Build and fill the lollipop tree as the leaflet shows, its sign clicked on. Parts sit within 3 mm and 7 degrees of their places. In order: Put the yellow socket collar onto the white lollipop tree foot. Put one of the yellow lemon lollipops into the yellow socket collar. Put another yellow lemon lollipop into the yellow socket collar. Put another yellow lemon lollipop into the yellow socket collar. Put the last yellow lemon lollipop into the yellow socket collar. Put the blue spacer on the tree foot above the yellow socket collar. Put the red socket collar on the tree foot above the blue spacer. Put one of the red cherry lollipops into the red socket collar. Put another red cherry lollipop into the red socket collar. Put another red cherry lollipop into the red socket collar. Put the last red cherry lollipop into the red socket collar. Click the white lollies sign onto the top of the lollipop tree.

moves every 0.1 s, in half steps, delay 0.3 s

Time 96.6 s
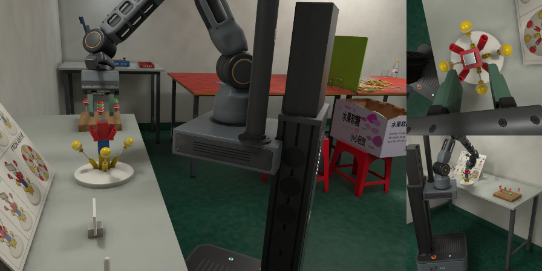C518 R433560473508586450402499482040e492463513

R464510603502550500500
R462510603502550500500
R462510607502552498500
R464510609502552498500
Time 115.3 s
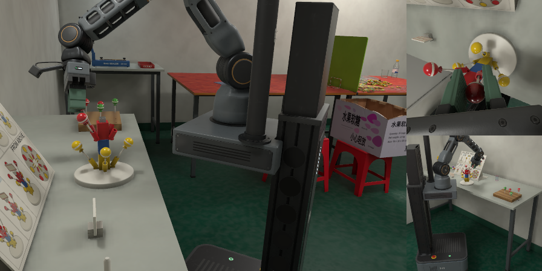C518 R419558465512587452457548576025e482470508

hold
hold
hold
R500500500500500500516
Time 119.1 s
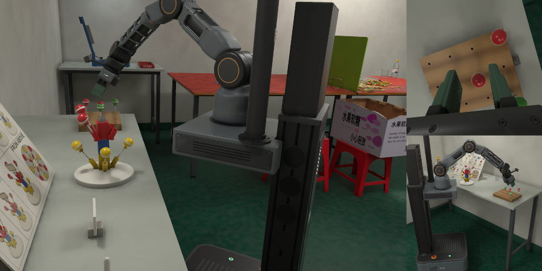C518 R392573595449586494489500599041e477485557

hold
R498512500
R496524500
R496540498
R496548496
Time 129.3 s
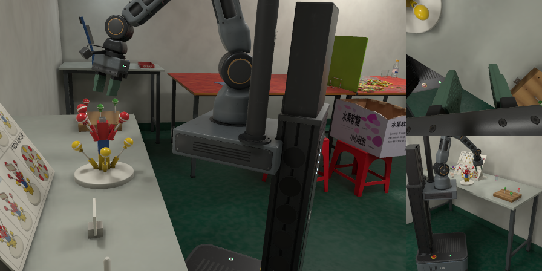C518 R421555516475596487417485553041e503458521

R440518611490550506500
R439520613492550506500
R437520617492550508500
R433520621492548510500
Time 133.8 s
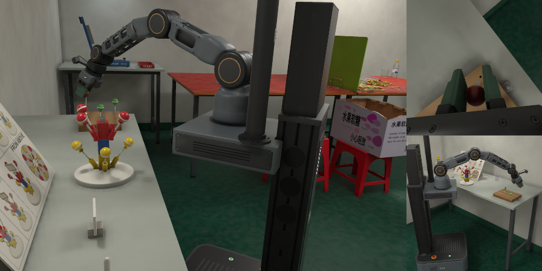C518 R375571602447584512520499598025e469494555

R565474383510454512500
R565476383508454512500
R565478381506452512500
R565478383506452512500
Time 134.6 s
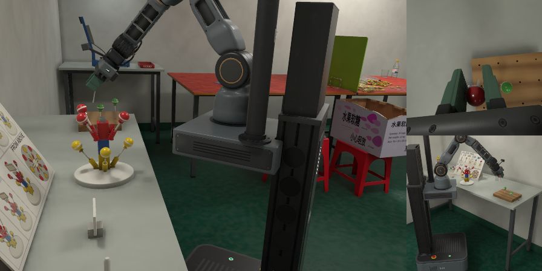C518 R402557553435574483459484590025e492464536

R558482393498450514500
R558482397498450512500
R556482401496450512500
R554484405494450510500
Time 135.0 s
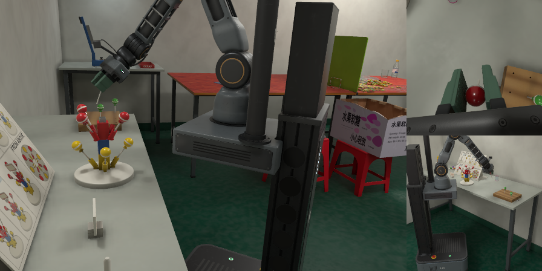C518 R413554533437568463435479573025e501459530

R554484407494450510500
R554484409494450510500
R556484411492450510500
R554484415492450508500
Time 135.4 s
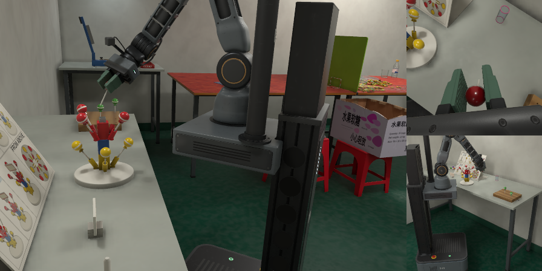C518 R427550510451562439414473543025e507457526

R554484415492450506500
R552484419490450506500
R550488423490450506500
R538500431492460504500
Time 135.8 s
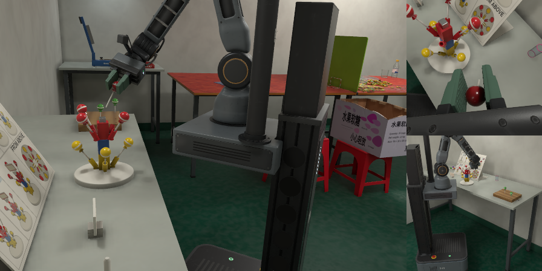C518 R438547492472556422406469511025e509456523

R523514443494470502500
R507522460496484500500
R498524478
R496514492
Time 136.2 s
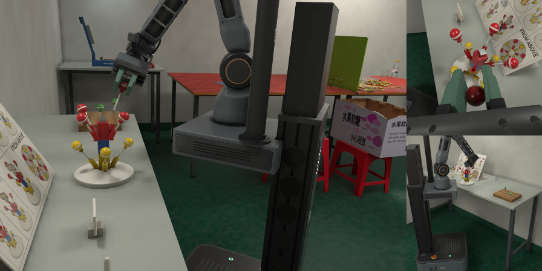C518 R446546479493551415407466488025e505457520

hold
hold
hold
R500500500
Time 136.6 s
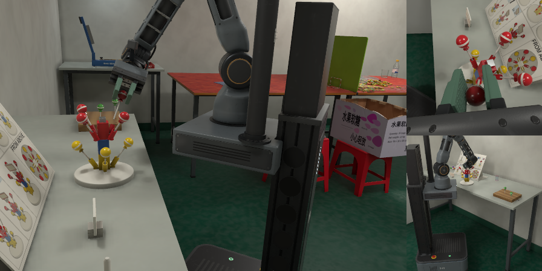C518 R446550474497550414407466484025e501458519

R500504500502500500500
R500508498506500500500
R500510498506502500500
R500510498506502500500
R500510498504502500500
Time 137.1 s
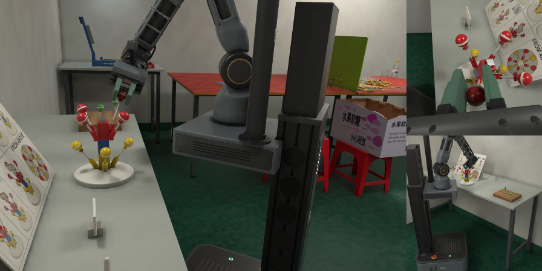C518 R446551474497552415407466483025e501458519

R498510496504502500500
R498510496
R498508496
R498508496
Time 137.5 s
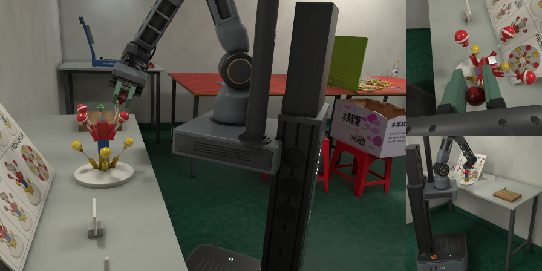C518 R446553474495555417407467483025e501459519

R498508496
R496508494
R496508494
R496508496
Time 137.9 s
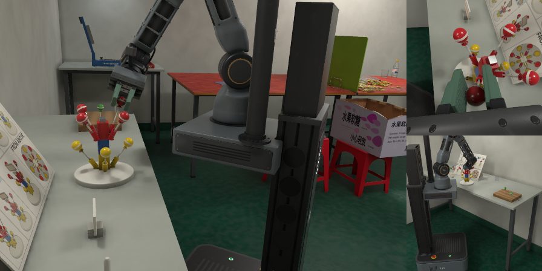C518 R446555473495555417407467483025e499459518

R498508496
R498508496
R498508496
hold
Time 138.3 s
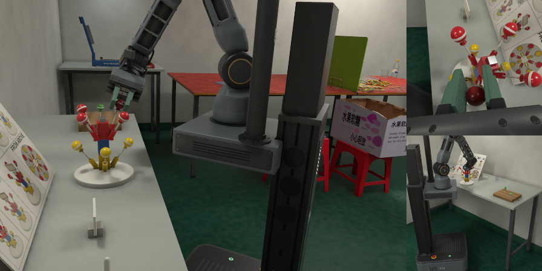C518 R445556471495555417407467483025e497460518

hold
hold
R500500500500500500516
hold
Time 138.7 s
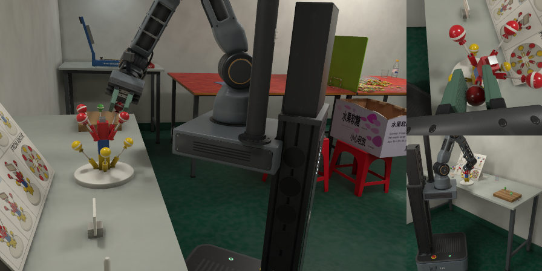C518 R445557471495555417407467483025e496461517

hold
hold
hold
hold
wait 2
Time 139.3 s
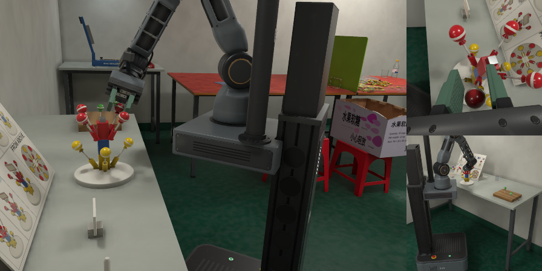C518 R445558471495555417407467483041e496461517

R500494512
R502482520
R504458516502498500500
R506440498506496498500
R507436456512492496500
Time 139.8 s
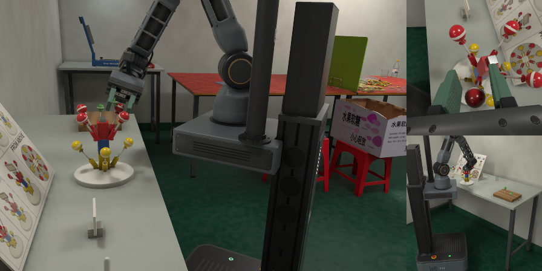C518 R445556473495555417407467483041e497460518

R508444412516490492500
R509472382520490490500
R509496370522492490500
R509516368522494492500
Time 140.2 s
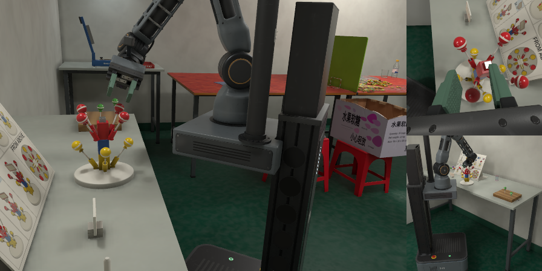C518 R446545468499560420407470478041e508456516

R509524370522496492500
R509532370522498490500
R509538370522500490500
R509550374520502492500
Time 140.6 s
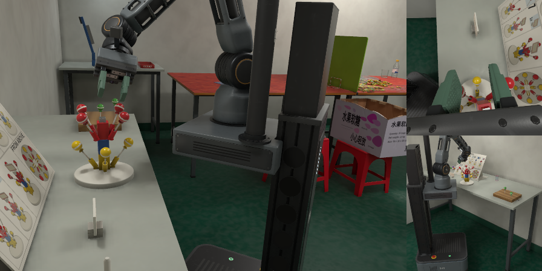C518 R448544440508572431407480469041e503459506

R509562380520504492500
R506580394518504492500
R504594410514504492500
R504594432510504494500
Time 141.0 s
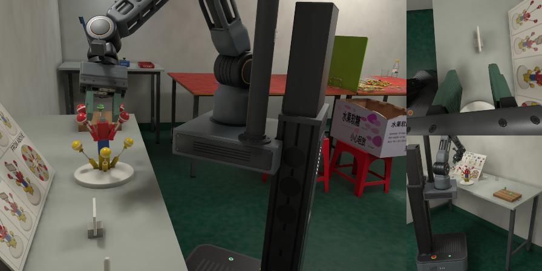C518 R450553413512581443406491467041e495469488

R503584454508504496500
R500562478
R500542494
R500520500
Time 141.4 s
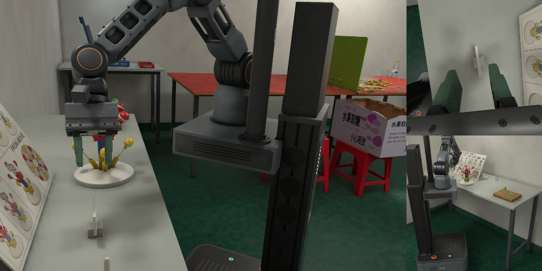C518 R451571395515586452405499469041e489483473

R500508500
hold
hold
R500508502500500500483
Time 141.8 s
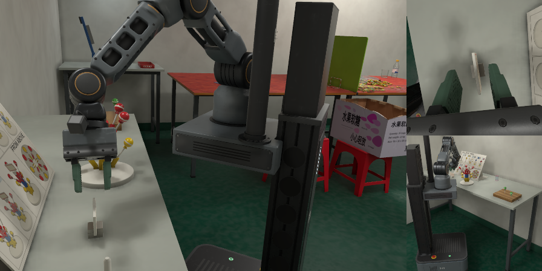C518 R451578393515587452405500470041e488486471

R500518500
R500534498
R500544498
R502550498
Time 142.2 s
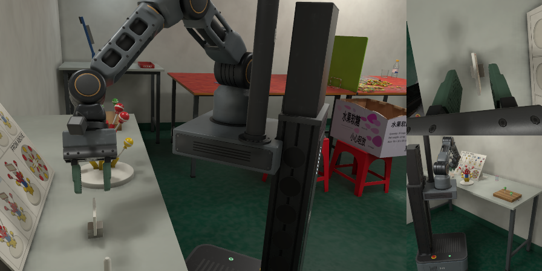C518 R451580393515587452405500470041e487487470

R502546498
R500536498
R500524500
R500510500
